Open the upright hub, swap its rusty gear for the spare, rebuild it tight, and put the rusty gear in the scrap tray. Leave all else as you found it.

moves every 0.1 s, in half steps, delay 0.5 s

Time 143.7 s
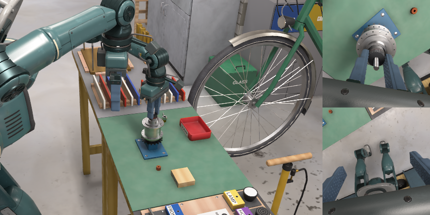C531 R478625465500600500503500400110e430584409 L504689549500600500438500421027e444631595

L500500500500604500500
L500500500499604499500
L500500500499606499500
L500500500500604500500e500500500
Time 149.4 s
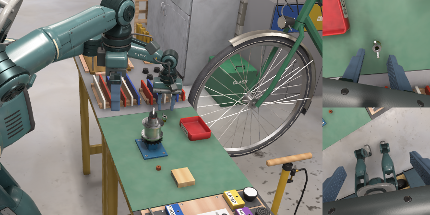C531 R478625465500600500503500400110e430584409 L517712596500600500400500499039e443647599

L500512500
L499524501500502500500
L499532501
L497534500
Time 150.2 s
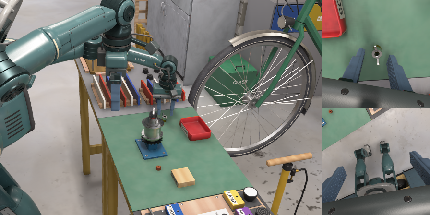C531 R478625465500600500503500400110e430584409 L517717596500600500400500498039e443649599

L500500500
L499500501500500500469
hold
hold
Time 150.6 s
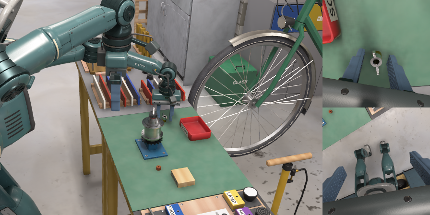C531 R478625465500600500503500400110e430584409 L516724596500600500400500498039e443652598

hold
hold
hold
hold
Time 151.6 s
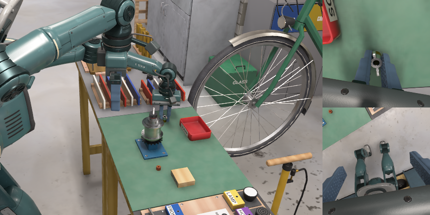C531 R478625465500600500503500400110e430584409 L517724596500600500400500498017e443652598

L497398491500500500500
L495396477
L488406459
L482418437
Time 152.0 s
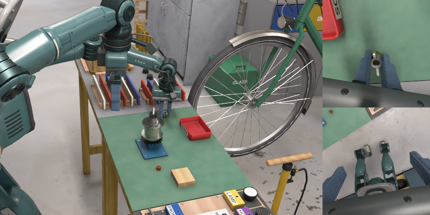C531 R478625465500600500503500400110e430583409 L517718596500600500400500498017e443649599

L479434420
L475454408
L471468400
L471474398e506478486
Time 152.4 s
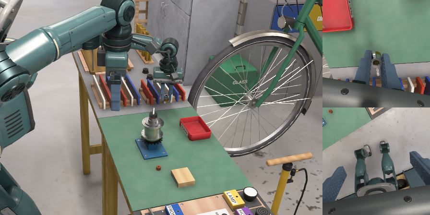C531 R478625465500600500503500400110e430583409 L516696593501600500400501498017e441639601

L471476400e513476479
L475482413
L479490426
L487506452
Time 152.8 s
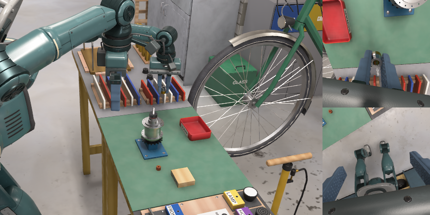C531 R477625465500600500503500400110e430583409 L511681577501600500400501498017e440633600

L493518476
L497516491
hold
hold
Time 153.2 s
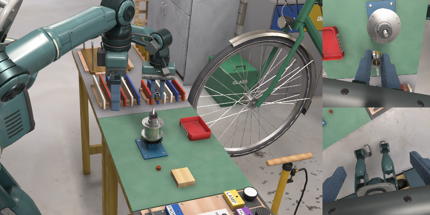C531 R477625465500600500503500400110e430583409 L505676556501600500400501498017e442628596

hold
L501510501
L503518503
L503524503
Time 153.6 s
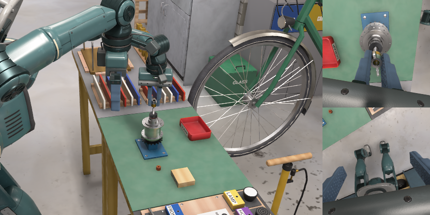C531 R478625465500600500503500400110e430583409 L503678549501600500400501498017e444629595

L501524501
L500522500
L500520500
L500512500
hold
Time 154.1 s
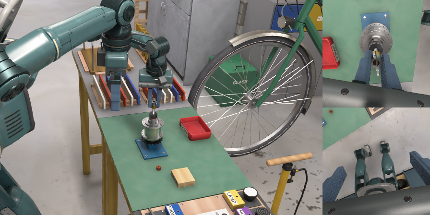C531 R478625465500600500503500400110e430583409 L504680549501600500400501498017e444630595

hold
L501500501500546500500
L501500501500592500500
L501500501500606500500e500502500
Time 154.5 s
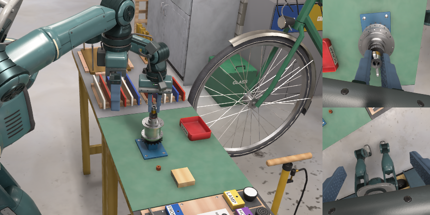C531 R477625465500600500503500400110e430583409 L504685549500600500400500498017e444632595

L501500501500610500500
L500500500500610500500
L501500499500602500525
L501500499500564500500
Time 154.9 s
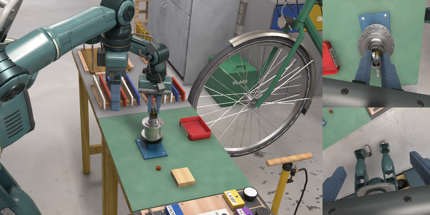C531 R477625465500600500503500400110e430583409 L504685549500600500401500512017e444633595

hold
hold
L500500500500500500500
hold
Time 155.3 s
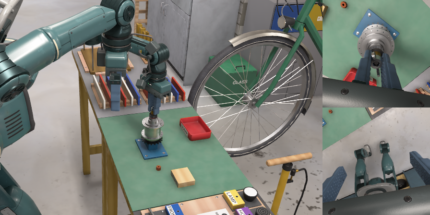C531 R477625465500600500503500400110e430584409 L504686549500600500441500581017e444634595

L500498500
L502484496
L507468490500498500500
L524472493500484500500
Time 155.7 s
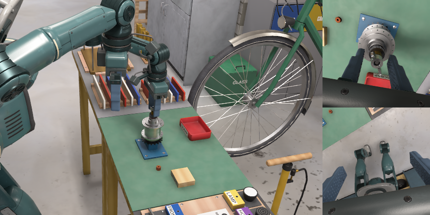C531 R478625465500600500503500400110e430584409 L504685549500600500466500594041e445634595

L538486499500470500500
L540498498500464500500
L534500489501462499500e520494469
L520500478501462499500e516492473
L509500469499464499500e512494480
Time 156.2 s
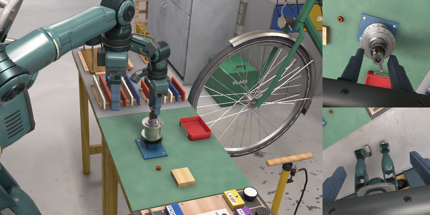C531 R477625465500600500503500400110e430584409 L504682548500600500465500594042e445633594

L492500469499464499500e502492493
L481500474500462500500
L474500481500462500500
L470500492499464499500
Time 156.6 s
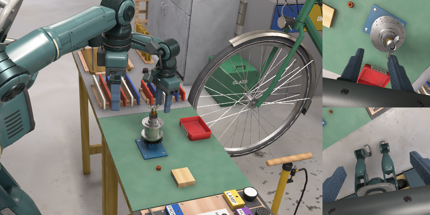C531 R477625465500600500503500400110e430584409 L512680547500600500443500582042e450632588

L473500512499462499500
L478500526499462501500
L486500538500462503500
L496500548501462501500
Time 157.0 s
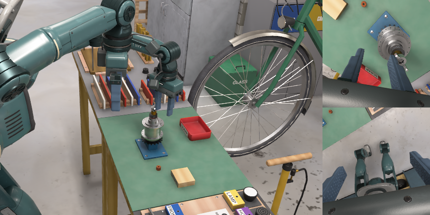C531 R478625465500600500503500400110e430584409 L511680541500600500422500563042e451630586

L507502551500464500500
L517502550500464500500
L526500539500462500500
L531500520501462501500
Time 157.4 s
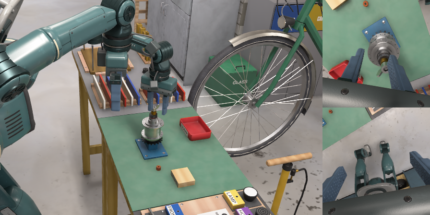C531 R478625465500600500503500400110e430584409 L506680543501600499408501539041e447630590

L531500504501464501500
L530500491501464499500
L522500476500464497500
L512500469499464499500
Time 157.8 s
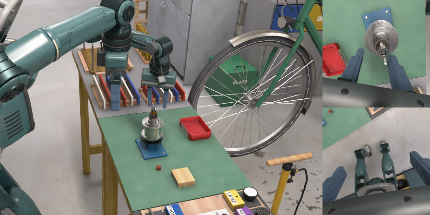C531 R477625465500600500503500400110e430584409 L507681553501600499401501512042e444630594

L499500467500462500500
L488502470500462500500
L475500482500464500500e490488510
L468500498500464500500
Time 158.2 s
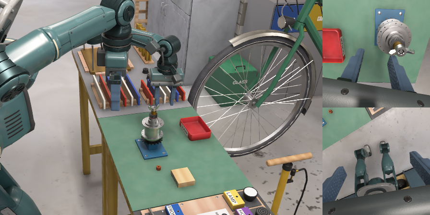C531 R477625465500600500503500400110e430584409 L513680554500600500401500483042e448631590

L462500509499462501500
L459500520499462501500
L464500535500464500500
L469500543500464500500
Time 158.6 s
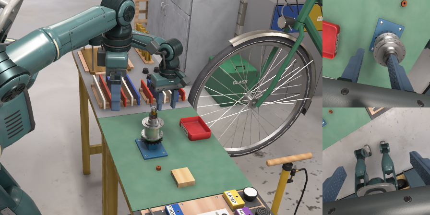C531 R478625465500600500503500400110e430584409 L513681548500600500410500456042e449630587

L483500543499462501500
L499500537500462503500
L515500527501464501500
L525500520501464499500
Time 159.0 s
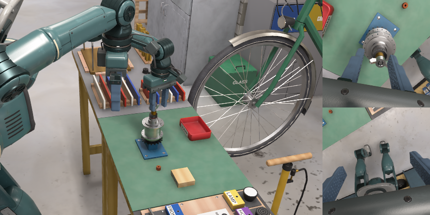C531 R478625465500600500503500400110e430584409 L506681549501600499426500433042e445628593

L531500506500462500500
L533502494500462500500
L527502482501464499500
L518500475501464499500
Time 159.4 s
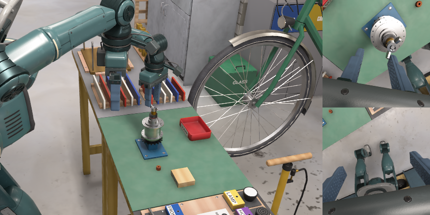C531 R477625465500600500503500400110e430584409 L502681558500600499447499415042e440629599

L502500470500464500500
L485500470500462500500e499486496
L470502471499464499500
L462506475499466499500
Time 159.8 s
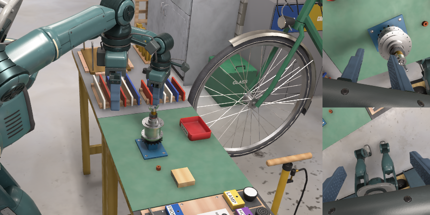C531 R477625465500600500503500400110e430584409 L508681560500600499473499404042e442629596

L472506488499478501500
L487502495
hold
hold
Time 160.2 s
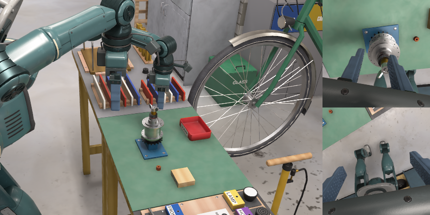C531 R478625465500600500503500400110e430584409 L509681554500600500501500400041e445627593

L500506494
L500512489500500500466
L502510490
hold
